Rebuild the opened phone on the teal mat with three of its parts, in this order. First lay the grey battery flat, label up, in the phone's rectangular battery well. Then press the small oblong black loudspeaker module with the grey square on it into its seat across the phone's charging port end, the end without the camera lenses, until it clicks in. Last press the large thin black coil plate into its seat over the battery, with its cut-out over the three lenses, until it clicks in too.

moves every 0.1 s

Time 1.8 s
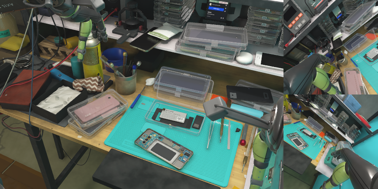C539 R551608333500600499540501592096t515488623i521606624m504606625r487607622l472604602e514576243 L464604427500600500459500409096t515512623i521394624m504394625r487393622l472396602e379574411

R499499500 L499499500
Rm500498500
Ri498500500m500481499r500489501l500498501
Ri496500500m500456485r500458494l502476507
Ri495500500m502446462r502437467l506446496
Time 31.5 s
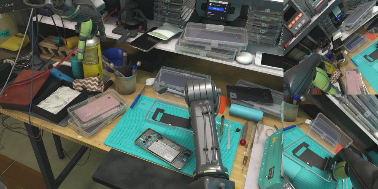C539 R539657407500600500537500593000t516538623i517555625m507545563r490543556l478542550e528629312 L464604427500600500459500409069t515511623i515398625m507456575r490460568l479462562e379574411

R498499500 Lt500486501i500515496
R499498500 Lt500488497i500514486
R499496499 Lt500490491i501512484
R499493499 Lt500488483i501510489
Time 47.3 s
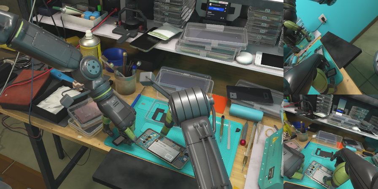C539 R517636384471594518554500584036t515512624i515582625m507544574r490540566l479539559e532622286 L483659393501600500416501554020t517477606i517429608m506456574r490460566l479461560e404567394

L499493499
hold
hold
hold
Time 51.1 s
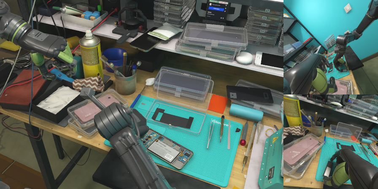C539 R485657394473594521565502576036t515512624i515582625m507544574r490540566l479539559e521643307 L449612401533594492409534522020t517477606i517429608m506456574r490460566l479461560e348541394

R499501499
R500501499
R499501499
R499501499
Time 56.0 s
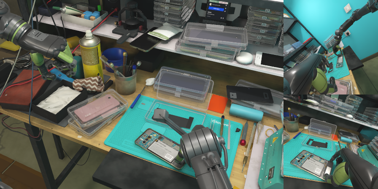C539 R527652375474594522560498580026t515519624i515576625m507545565r490541558l478541552e531607269 L449612401533594492409534522020t517477606i517429608m506456574r490460566l479461560e348541394

R500507499
hold
hold
hold
R498500502501500500500
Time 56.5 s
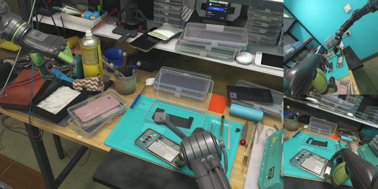C539 R527654375474594522560498580026t515519624i515576625m507545565r490541558l478541552e531607268 L449612401533594492409534522020t517477606i517429608m506456574r490460566l479461560e348541394

R498502503502500501500
R498503503
R498502501
R499501501
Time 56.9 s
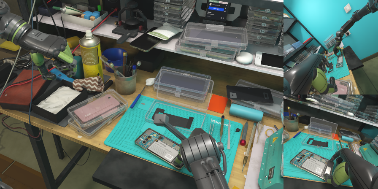C539 R526655376473593524560497580026t515519624i515576625m507545565r490541558l478541552e531609269 L449612401533594492409534522020t517477606i517429608m506456574r490460566l479461560e348541394

hold
hold
hold
R499499499
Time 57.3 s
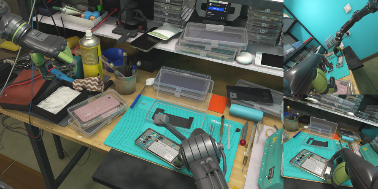C539 R526655376473593524560497580026t515519624i515576625m507545565r490541558l478541552e531610269 L449612401533594492409534523020t517477606i517429608m506456574r490460566l479461560e348541394

R499500499500501500500
R499501499
hold
R499501500
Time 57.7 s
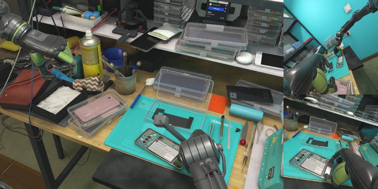C539 R526656376473593524561497579026t515519624i516575625m507545565r490541558l478541552e531609269 L449612401533594492409534522020t517477606i517429608m506456574r490460566l479461560e348541394

hold
R499502500
hold
R498503500
hold
R498504500
R498505500
hold
R498506500
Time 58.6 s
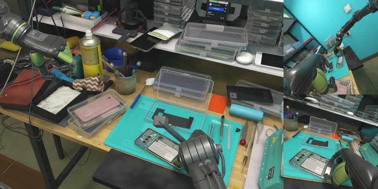C539 R526656376474593524561496579026t516519624i516575625m507545565r490541558l478541552e531610269 L449612401533594492409534523020t517477606i517429608m506456574r490460566l479461560e348541394

R498507500
R498507500
R498507501
R498508501
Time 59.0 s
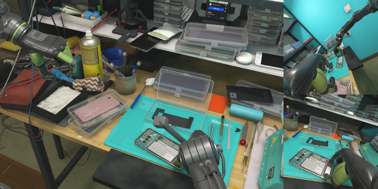C539 R526656376473593524561497579026t516519624i516576625m507545565r490541558l478541552e531611269 L449612401533594492409534523020t517477606i517429608m506456574r490460566l479461560e348541394

R498509501
hold
R499500501
R499500500
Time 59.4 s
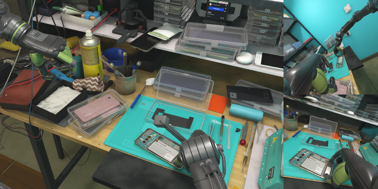C539 R526656376473593523561498580026t516519624i516575625m507545565r490541558l478541552e531611269 L449612401533594492409534522020t517477606i517429608m506456574r490460566l479461560e348541394

hold
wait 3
R498500500r500501500
R498499500t500502500i500497500m500499502r500500501l501500501
Rt500498500i500501500m500499507r500500504l501498505
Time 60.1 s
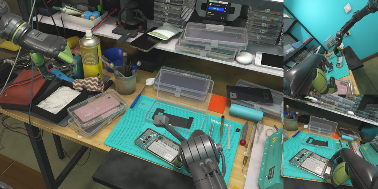C539 R526656376473593524561497579026t516519624i515576625m507544565r490542558l478541552e531610269 L449612401533594492409534523020t517477606i517429608m506456574r490460566l479461560e348541394

R499498500t499495500i499503500m500498508r500499507l500499504
R499497500i499504500m500500506r500499506l500499503
R499496500t499495501m500501503r500499504l500500502
R499494500t499495501i500501500
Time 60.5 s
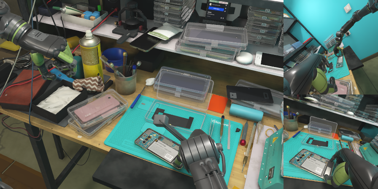C539 R526656376473593524561497579030t515516624i514579625m507543573r490540565l479539557e531610269 L449612401533594492409534523020t517477606i517429608m506456574r490460566l479461560e348541394

R499492500l500500502
R499493500t500498500
Rt500501500
Rl500500501
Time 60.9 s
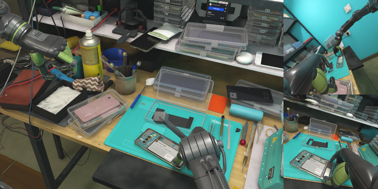C539 R526654376473593524561497579033t515513625i515579625m507544574r490540566l478539559e531609269 L449612401533594492409534523020t517477606i517429608m506456574r490460566l479461560e348541394

hold
R499498500t500506500i500494501
R499490504t500512500i500488501
R499482511500498499500t500512500i500488500
R498484525499495499500t501511500i501489500
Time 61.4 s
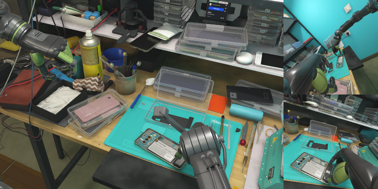C539 R526650378473593524560497580018t515524625i515569626m507544574r490540566l478539559e531612271 L449612401533594492409534523020t517477606i517429608m506456574r490460566l479461560e348541394

R497490539498491500500i501492500
R495493548498489500500t500505500
R495494551499489500500t500501499i500496499
R495494551499489500500t500503499i500499499
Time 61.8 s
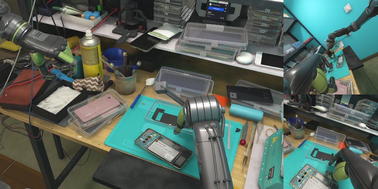C539 R525647397470594517548499588007t515531625i516561626m507544574r490540566l478539559e530628295 L449612401533594492409534522020t517477606i517429608m506456574r490460566l479461560e348541394

R495494549499489499500t500502500
R496499537499492499500i500501500
R497507524500495499500
R499512511
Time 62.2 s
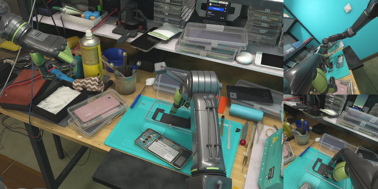C539 R523648413468594511535501594005t515532625i516561625m507544574r490540566l478539559e526630315 L449612402533594492409534522020t517477606i517429608m506456574r490460566l479461560e348541394

R500512503
R500507499
R499502499500500500500
hold
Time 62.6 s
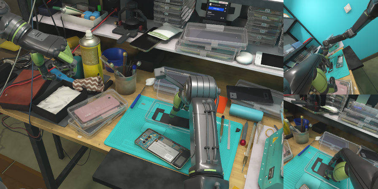C539 R523652414468594511535501594005t515533625i516561625m507544574r490540566l478539559e525632315 L449612401533594492409534523020t517477606i517429608m506456574r490460566l479461560e348541394

hold
hold
R499500499
R498503500
R498504501
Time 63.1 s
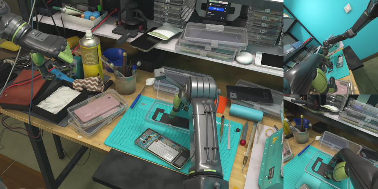C539 R523652414468594511535501594005t515533625i516561625m507544574r490540566l478539559e525632314 L449612401533594492409534523020t517477606i517429608m506456574r490460566l479461560e348541394

R498504501
R498504501
R498504500
R498503500
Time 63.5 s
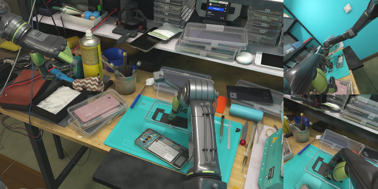C539 R522655414468594511535501594005t515533625i516561625m507544574r490540566l478539559e525633314 L449612401533594492409534522020t517477606i517429608m506456574r490460566l479461560e348541394

R499502499
R499502499
R499502500
R499502500
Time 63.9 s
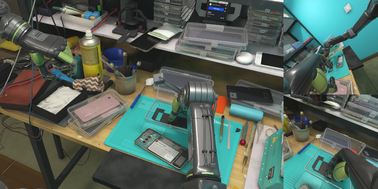C539 R522656414468594511535501594005t515533625i516561625m507544574r490540566l478539559e524634314 L449612401533594492409534522020t517477606i517429608m506456574r490460566l479461560e348541394

R499502499
R499502499
R499502500
R499503500
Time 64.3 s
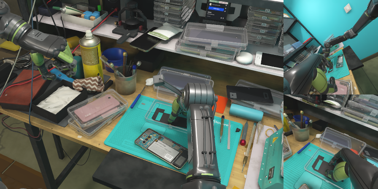C539 R522657414468594511535501594005t516533625i516561625m507544574r490540566l478539559e524634314 L449612401533594492409534523020t517477606i517429608m506456574r490460566l479461560e348541394

R499499500t499500500
hold
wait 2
R499499499
hold
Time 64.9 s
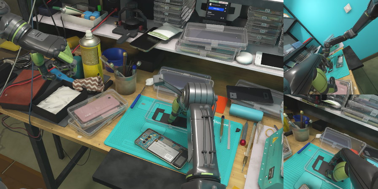C539 R522657414468594511535501594005t515533625i516561625m507544574r490540566l478539559e524634314 L449612401533594492409534522020t517477606i517429608m506456574r490460566l479461560e348541394

R499499500
R500499503
R501499505t499500499
R501499505
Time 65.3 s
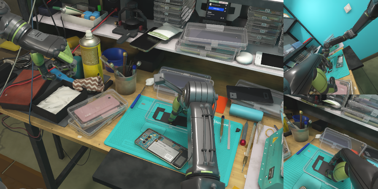C539 R523657416468594511535501594005t515532624i516561625m507544574r490540566l478539559e524634315 L449612401533594492409534522020t517477606i517429608m506456574r490460566l479461560e348541394

R501499504
R501499504t499501500
R500497504t499500500
R499495502t501505499i501495499m500500499r500500499l501500499
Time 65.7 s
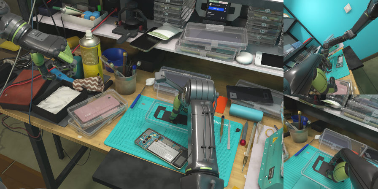C539 R523657418468594511535501594005t514533624i516560625m507544574r490540566l478539559e523634317 L449612401533594492409534522020t517477606i517429608m506456574r490460566l479461560e348541394

R499494500t502510497i502489497m500500497r500500497l501500497
Rt502512497i502488496
Rt500495502i499506502m500500502r500500501l500500501
hold
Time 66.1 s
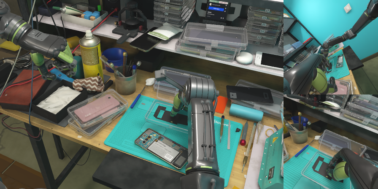C539 R523656418468594511535501594000t516537623i517557625m507544573r490540565l479539558e524633318 L449612401533594492409534522020t517477606i517429608m506456574r490460566l479461560e348541394

hold
R499498499t500488500i499512500l500500501
R499497498t500485500i499515500
R500496498
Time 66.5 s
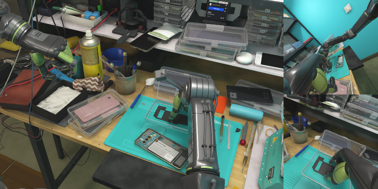C539 R523655417468594511535501594021t515522624i515572626m507544575r490540566l479539559e524633317 L449612401533594492409534522020t517477606i517429608m506456574r490460566l479461560e348541394

R500496498
R499497498501500501500
R499497498
R499497498500500500500
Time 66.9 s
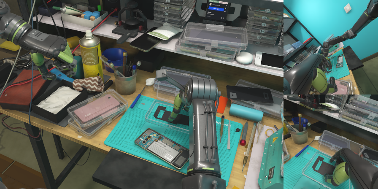C539 R524654417467594512535501594027t515518624i515575626m507544575r490540566l479539559e524633317 L449612401533594492409534522020t517477606i517429608m506456574r490460566l479461560e348541394

R499496498
hold
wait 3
R500500499
R500501499
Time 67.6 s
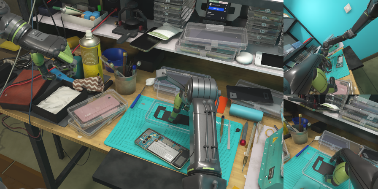C539 R524654416467594512535501594027t515518624i515575626m507544575r490540566l479539559e524633316 L449612401533594492409534522020t517477606i517429608m506456574r490460566l479461560e348541394

R500502499500499499500
R500502500
R499502500
R498502500
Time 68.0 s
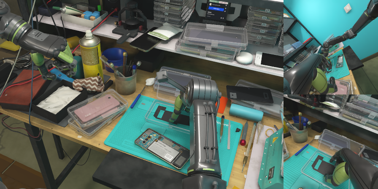C539 R524656416468594511534500594027t515518624i515575626m507544575r490540566l479539559e524633316 L449612401533594492409534522020t517477606i517429608m506456574r490460566l479461560e348541394

R499502499
R499502499
R499501500
R499501500
